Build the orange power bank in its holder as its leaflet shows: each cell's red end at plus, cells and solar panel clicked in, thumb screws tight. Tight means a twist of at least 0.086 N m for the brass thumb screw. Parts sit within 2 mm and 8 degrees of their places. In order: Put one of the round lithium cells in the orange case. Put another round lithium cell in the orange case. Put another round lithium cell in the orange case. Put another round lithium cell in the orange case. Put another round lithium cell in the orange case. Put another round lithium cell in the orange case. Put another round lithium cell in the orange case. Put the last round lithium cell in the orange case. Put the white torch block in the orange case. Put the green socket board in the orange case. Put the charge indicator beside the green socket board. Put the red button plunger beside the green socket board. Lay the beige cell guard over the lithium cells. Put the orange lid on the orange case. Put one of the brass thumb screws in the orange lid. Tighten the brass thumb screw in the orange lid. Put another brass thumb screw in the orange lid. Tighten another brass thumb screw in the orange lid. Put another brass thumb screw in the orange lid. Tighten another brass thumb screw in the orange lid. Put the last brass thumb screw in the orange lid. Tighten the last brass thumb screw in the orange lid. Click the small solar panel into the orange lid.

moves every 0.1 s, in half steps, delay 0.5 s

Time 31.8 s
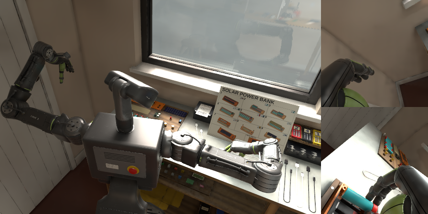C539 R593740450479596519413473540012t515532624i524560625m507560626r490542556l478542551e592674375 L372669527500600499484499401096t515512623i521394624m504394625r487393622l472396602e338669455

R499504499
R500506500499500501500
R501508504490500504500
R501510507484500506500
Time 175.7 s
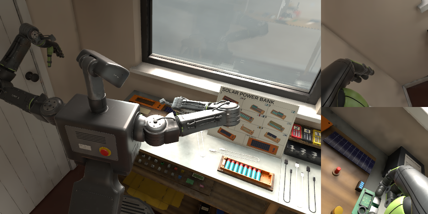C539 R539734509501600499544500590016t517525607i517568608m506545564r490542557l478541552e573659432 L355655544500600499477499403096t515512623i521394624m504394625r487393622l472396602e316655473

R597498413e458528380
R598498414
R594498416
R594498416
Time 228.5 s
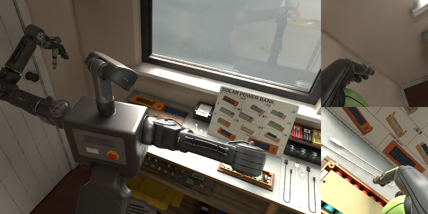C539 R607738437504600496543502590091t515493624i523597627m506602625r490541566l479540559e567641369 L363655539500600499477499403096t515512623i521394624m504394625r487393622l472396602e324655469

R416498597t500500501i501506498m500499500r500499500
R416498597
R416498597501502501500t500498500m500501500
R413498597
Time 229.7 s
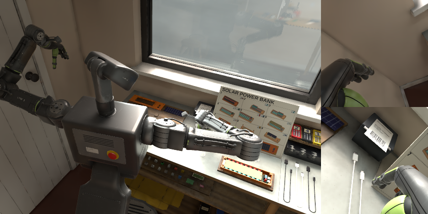C539 R557735493504600498543500590087t515495625i524596627m506599625r490540566l479540559e583667408 L363655540500600499477499403096t515512623i521394624m504394625r487393622l472396602e324655469

R415498593e445522619
R413498594i501505498e435516615
R415498593503502500500e428512605
R415496593
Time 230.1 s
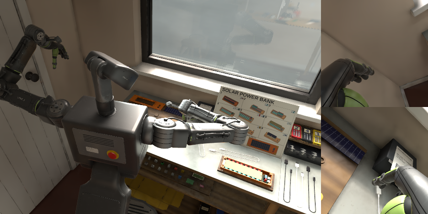C539 R538735514503600499543500590087t515495625i523596627m506599625r490540566l479540559e578676437 L363655540500600499477499403096t515512623i521394624m504394625r487393622l472396602e324655469

R416496594i500504498
R416498594i500504498
R416498594i500504498
R419502591504500501500e392496565
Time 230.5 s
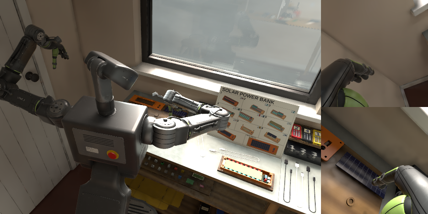C539 R519735535503600499544500590087t515495625i524597627m506599625r490540566l479540559e563680461 L362655540500600499477499403096t515512623i521394624m504394625r487393622l472396602e324655469

R425512583
R437520570
R458528549
R479526527
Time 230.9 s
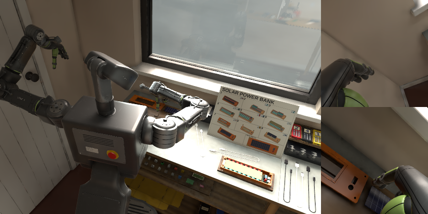C539 R500735556503600499544499590087t515495625i523597627m506599625r490540566l479540559e541681479 L362655540500600499477499403096t515512623i521394624m504394625r487393622l472396602e324655469

R494514509
R503504500
hold
hold
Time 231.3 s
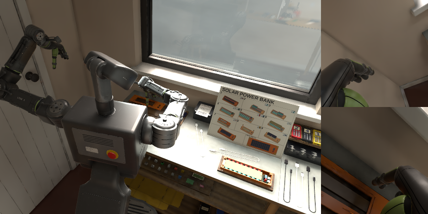C539 R486739572503600500544499590087t515495625i523597627m506599625r490540566l479540559e519682488 L362655540500600499477499403096t515512623i521394624m504394625r487393622l472396602e324655469

hold
hold
R501498496
hold
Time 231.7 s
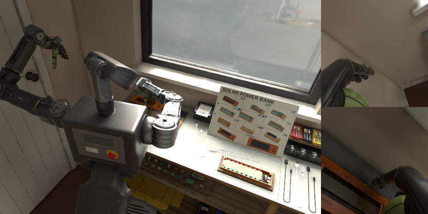C539 R485741573503600501544498590087t515495625i523597627m506599625r490540566l479540559e517683488 L363655540500600499477499403096t515512623i521394624m504394625r487393622l472396602e324655469

hold
R492508509
R482518519
R480524517
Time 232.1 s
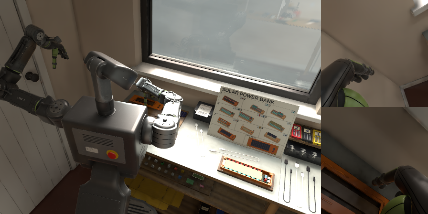C539 R485741573503600501544498590087t515495625i523597627m506599625r490540566l479540559e517683488 L362655540500600499477499403096t515512623i521394624m504394625r487393622l472396602e324655469

R487524510
R494516503
hold
R503498497
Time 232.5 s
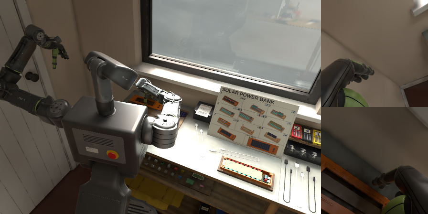C539 R483743575503600501544498590087t515495625i523597627m506599625r490540566l479540559e512684488 L363655540500600499477499403096t515512623i521394624m504394625r487393622l472396602e324655469

Ri500503498
Ri500503498
hold
R501496499
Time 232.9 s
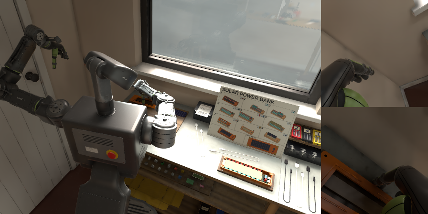C539 R481747577503600501544498590087t515495625i523597627m506599625r490540566l479540559e507685488 L362655540500600499477499403096t515512623i521394624m504394625r487393622l472396602e324655469

hold
Ri501504498
Rt500508501m500495500r500500499
Rt501521502i500498500m500489500r500500497l500500498
Rt500502499i500504498m500495500r500499500l500499500
Rt500495499i500508498m500499500r500500501
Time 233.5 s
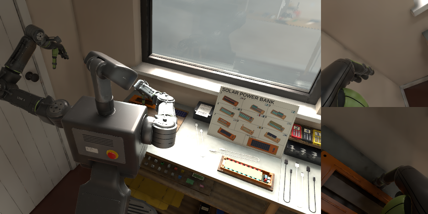C539 R481747577503600501544498590087t515495625i523595627m506599625r490540566l479540559e507685488 L362655540500600499477499403096t515512623i521394624m504394625r487393622l472396602e324655469

Rt500501500i500505499m500497500r500500501
Rt500508501i500502500m500494500r500500497l501501498
Rt501513501i500496501m500493500r500500497l501501497
Rt500511501r500500497
Rm500492500r500500497l500500498
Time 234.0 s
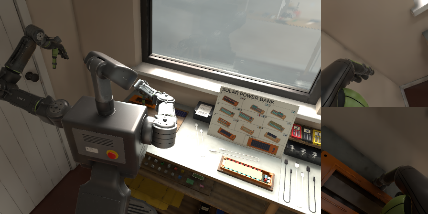C539 R481747577503600501544498590079t515501625i523595627m506594625r490540565l479539558e507685488 L362655540500600499477499403096t515512623i521394624m504394625r487393622l472396602e324655469

Rt500508500i500499500l500500498
Rr500500497l500500498
R501494496r500500497l500501498
R503476494t499509500i500499500m500491499l500501498
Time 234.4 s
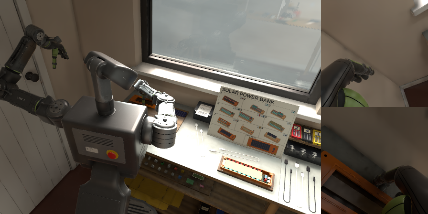C539 R481747577503600501544498590078t515502625i523597627m506593625r490540563l479540557e507685488 L362655540500600499477499403096t515512623i521394624m504394625r487393622l472396602e324655469

R507454493
R520434480m500490499r500501498l500501498e552470501
R535428461
R560448436t499511501i500499500
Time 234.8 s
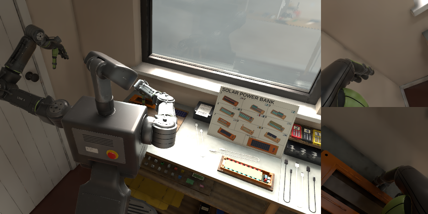C539 R481747577503600501544498590077t515502625i523595627m506593625r490540560l479540554e507685488 L362655540500600499477499403096t515512623i521394624m504394625r487393622l472396602e324655469

R578480414r499501499
R589496403e622506444
R591498399e618498434
R591498399i500499500r500502499
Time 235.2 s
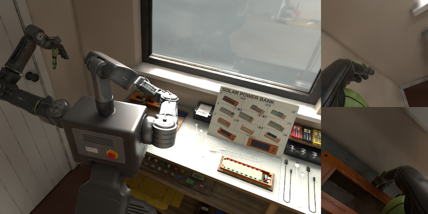C539 R484737575503600501544497590077t515502625i523595627m506592625r490540558l478541552e519680488 L362655540500600499477499403096t515512623i521394624m504394625r487393622l472396602e324655469

R592500397
R591498399
R592500397e585486399
R591500399e578482389
